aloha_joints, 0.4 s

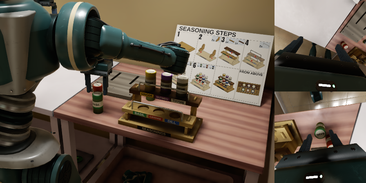R joints 56 52 -72 134 -111 97 87, 306 -172 916, 0 0 -100, 15 99 0, 58. L joints 109 28 -94 88 -74 95 -120, 484 111 1119, 0 0 -100, 0 -100 0, 110. Torso joints 429. Base. Camera -719 -487 1446, 88 14 -45, 16 -99 2
[1.902, 0.497, -1.648, 1.538, -1.283, 1.661, -2.098, 1.00, 0.978, 0.901, -1.257, 2.345, -1.943, 1.696, 1.512, 0.53, 0.429, 0.000, 0.000, 0.000]

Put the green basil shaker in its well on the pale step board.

[1.902, 0.497, -1.648, 1.538, -1.283, 1.661, -2.098, 1.00, 0.927, 0.898, -1.300, 2.316, -2.030, 1.655, 1.494, 0.53, 0.429, 0.000, 0.000, 0.000]
